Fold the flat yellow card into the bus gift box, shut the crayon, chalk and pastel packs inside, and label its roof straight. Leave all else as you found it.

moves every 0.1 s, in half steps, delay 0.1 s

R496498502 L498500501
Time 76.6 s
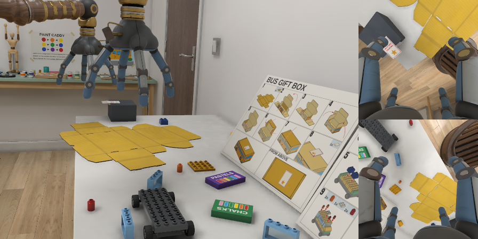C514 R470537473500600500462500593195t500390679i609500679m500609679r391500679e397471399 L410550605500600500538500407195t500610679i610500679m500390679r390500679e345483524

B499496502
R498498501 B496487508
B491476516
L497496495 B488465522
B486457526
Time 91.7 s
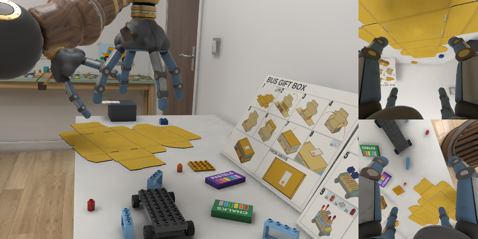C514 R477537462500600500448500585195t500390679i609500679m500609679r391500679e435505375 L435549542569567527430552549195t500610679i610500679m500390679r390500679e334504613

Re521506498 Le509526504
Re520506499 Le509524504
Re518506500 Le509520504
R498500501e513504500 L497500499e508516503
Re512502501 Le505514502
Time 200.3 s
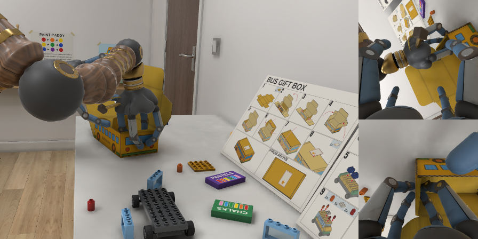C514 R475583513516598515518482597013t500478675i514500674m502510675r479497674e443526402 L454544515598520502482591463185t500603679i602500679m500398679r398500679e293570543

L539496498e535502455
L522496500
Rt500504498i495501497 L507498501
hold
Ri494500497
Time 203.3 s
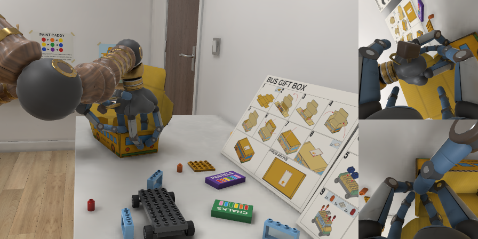C514 R475583513516598515518482597012t500478675i514500674m502510675r480497674e443526402 L462553513598521500481590460162t500579682i602500679m500398679r398500679e298570540

Rm498488492 Lt500549487
Lt500552484
Lt500554482
Lt500556481
Lt500555481
Rt500508496i488500493m498482488r511502494 L506528503
Rt500513492i481500487m498475481r518502489 L506510503t500555480
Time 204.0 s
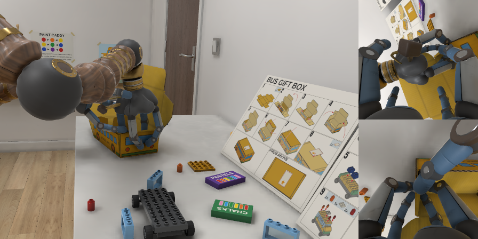C514 R475583513516598515518482597012t500478675i514500674m502510675r480497674e443526402 L462552513598520500482590459166t500583682i602500679m500398679r398500679e298570540

Rt500508495i488500492m499483488r512502493 L508490503
R498496501t500501499i498500499m500497498r502501499 L506476499t500549481
Rt500499501i502500501m500502501r498501501 L489470497t500542482e503502485
Rt500498500i502500500m499502500r497501501 L446480501e472498546
Rt500498500i502500500m499503500r496501501 L411490515t500521488e445490603
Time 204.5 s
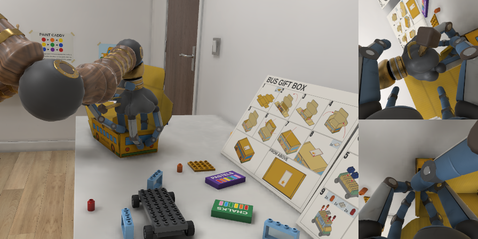C514 R475583513516598515518482597013t500478675i515500674m503511675r481496674e443526402 L464545514598520502483591462195t500616675i602500679m500398679r398500679e301570534

Rt500497500i502500500m499503500r496501501 L394490522t500505498e434478620
R496496502t500500501i501500500m500501500r499502500 L392486522505502502500t500483509i498500500m500502500r502500500e431470615
R495480498494502501500r501501500 L415492531519514510500t500467514i492500500m500508500r507500500e450464612
R493462495488504502500t500495503i505500503m498504503r495504503e528470524 L445500542537528519500t500468511i488500500m500512500r511500500e481454623
R491450496483504502500t500498501i499500500m498499500r500503501e535462532 L463504546543534522500t500479505i488500500m500511500r511500500e503442631
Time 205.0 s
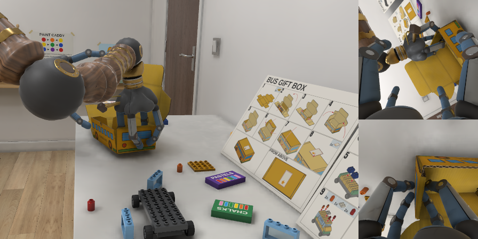C514 R475581513515598513519484597019t500476676i518500675m502514675r477497675e444525403 L439542520597523500478592469195t500618674i599500679m500400679r400500679e285564565

R490446494480504501500t500501499i495500498m498494497r505503498e535460536 L466502547542534523500t500488502i488500500m500511500r511500500e510438623
R490448494482504500500t500510495i484500492m499483490r516502492e538450534 L463500546542536523500t500493500i488500500m500512500r511500500e510442601
R490454494485504501500t500516491i477500485m499475483r524501486e542438528 L462500545543536522500t500493500i488500500m500512500r511500500e509450577
R493468495489502501500e531452520 L462500545544536524500t500492500i488500500m500512500r511500500e512460557
Rt500513493i480500487m498477484r520503488e513480511 L464502544544534524500t500490500i488500500m500512500r511500500e522448568
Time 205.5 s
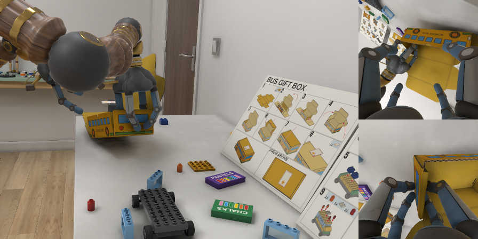C514 R472568511515599497523500597013t500478674i513500673m502511674r480498674e454512410 L429544532586547483456588519153t500592679i581500679m500419679r418500679e285549594

Rt500511494i481499488r517506490 L465502545542534523500t500489500i488500500m500512500r511500500e533418593
R498502501501500502500m499478485e507486501 L466502547542534525500t500489500i488500500m500512500r512500500
R498502501r517507490e512478501 L467506553534530525500t500490500i488500500m500512500r512500500
Rr517508490e511478499 L469514561519522524500t500490500i488500500m500512500r512500500
R496500497 L469522575501510524500t500490500i488500500m500512500r512500500
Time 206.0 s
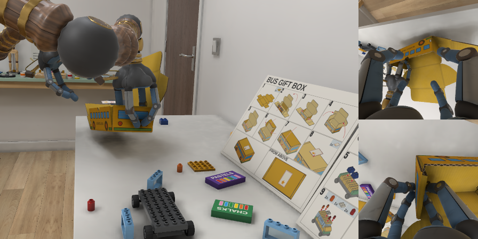C514 R472567511514599495523502597011t500480674i512501673m501511674r483495673e457507411 L419546545567572482452560563120t500576679i563500679m500436679r434500679e292526618

R496504497 L472528589482498525500t500488500i488500500m500512500r513500500
R497508499r517509489 L474536597466490525500t500488500i488500500m500512500r513500500
R499512498 L478540604458482524500t500488500i488500500m500512500r513500500
R499516498m500477484r517510490 L480542605454480524500t500488500i488500500m500513500r513500500
R499520498e497504504 L483546601451480523500t500487500i488500500m500513500r513500500
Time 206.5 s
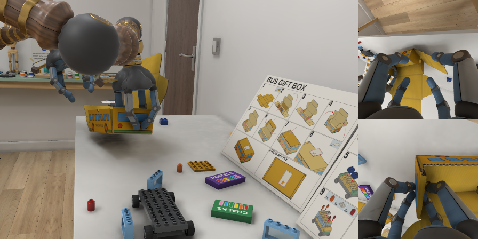C514 R472569511514599495523502597011t500480674i512501673m501511674r483496673e457506410 L411555570550580467437559550085t500558679i545500679m500454679r453500679e278516623

R500522500 L494556589449482520500t500487500i494500500m500506500r506500500
R500524500r516510490 L511568569447486514500t500487500i495500500m500505500r506500500
R499522498r516511490 L526576545448490509500t500487500
R500518496 L536580526452492507500t500497499i493500498m500507498r508500498
R498512496i481499488r516511489 L538564500466494504500t500492496i484500493m500516493r516500493
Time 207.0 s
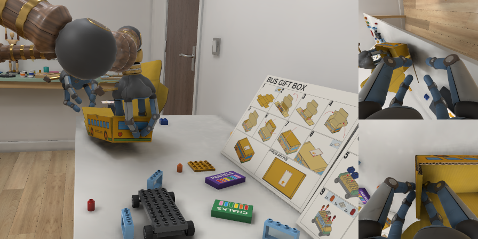C514 R472575511514599495523502597011t500480674i512500673m502511674r483496674e456509411 L412571591544563437422563508053t500538679i534500679m500466679r465500680e278526616

L539542475485496501500t500498499i498500499m500502499r502500499
R499494498 L526520473t500493498i495500498m500505498r505500498
R499486498r516512490 L510506486t500491498i493500497m500507497r507500497
R499480498t500511494m500477483 Lt500491497r510500495
R499478498i481498487 Lt500504503i509500504m500491504r491500504
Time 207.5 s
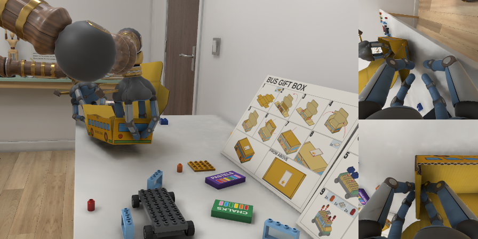C514 R472576511514599495523501597011t500480674i512500673m502511674r483496674e455509410 L420581588545553428421562496034t500529676i524500675m500476675r475500676e288534611

R499482498m500476483
Rr516513489 Lr488500505
hold
R499498498t500510494 Lm500498500
Lr499500500
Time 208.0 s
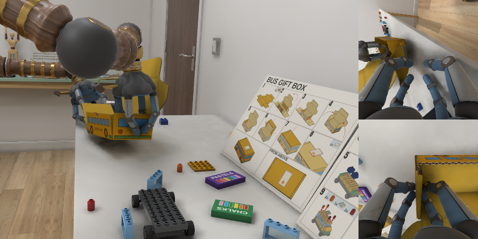C514 R472572511514599495523502597011t500480674i512500673m502511674r484496674e456508410 L420581588545553428421562496045t500533679i532500679m500468679r468500679e288534611

hold
hold
Rr515514490 L500498496
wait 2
R499500498
R504512500509500500500
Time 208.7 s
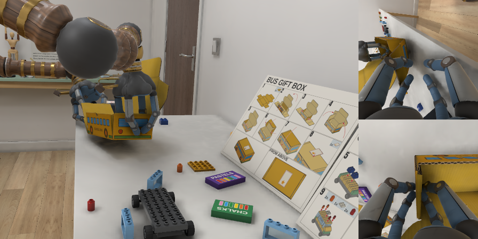C514 R472572511514599495523502597011t500480674i512500673m502511674r483497674e456508410 L420581588545553428421562496046t500533679i533500679m500467679r467500679e288534611

R512526501516498501500
R513532500520498499500e481524465
R514530502520498499500t501509495i480497487r515515490 Le505494506
R513528500518498500500
R509528500516498501500
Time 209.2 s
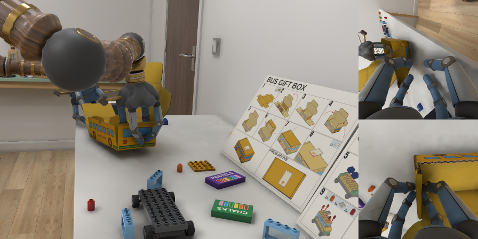C514 R476580512514599509522488597011t500480674i512500673m502511674r484497673e452513403 L420581588545553428421561496046t500533679i533500679m500467679r467500679e288533612

R504526500511500499500
R502522499
R499518498
R499512498
R499518498t501509495i480497486r514515490
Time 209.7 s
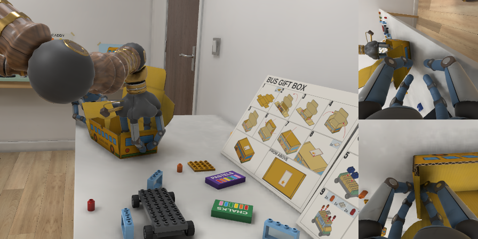C514 R477586513515598515522482596011t500480674i512500673m502511674r484498673e448518399 L420581588545553428421562496046t500533679i533500679m500467679r467500679e288533612

R499522498
Rt500511494i481500488m498478485r517502489
hold
R499514498
R497506499t500508496i486500492m498483490r512503493
